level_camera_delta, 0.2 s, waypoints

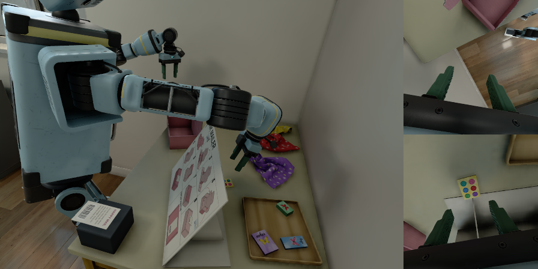R 169 541 715, -37 93 -5, 15 0 -99, 62. L -151 383 1254, -1 100 -2, -79 -2 -61, 58. Base. Camera 652, 3 51 86, 100 -7 0

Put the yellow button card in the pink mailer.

R500499500500500500500 L499500500 B500500500
